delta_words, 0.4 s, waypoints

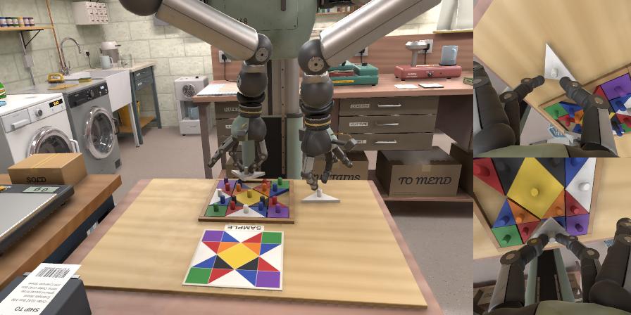R 5 367 873, -11 99 2, -98 -11 18, 9, tips 0 -14 145, 23 95 135, 0 12 147, -23 95 135. L 188 382 792, 7 100 7, -75 10 -66, 23, tips 0 21 145, 23 -100 131, 0 -19 146, -23 -102 129. Base. Camera 1243, -2 36 93, 100 6 0

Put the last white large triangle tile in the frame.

R right 18 down 4 away 14 ccw 7 close 9t500502499i500500500m500497499r500501500 L right 2 down 2 near 2 tipaway 0 close 1t500501500i500498498m500499500r500501501 B500500500
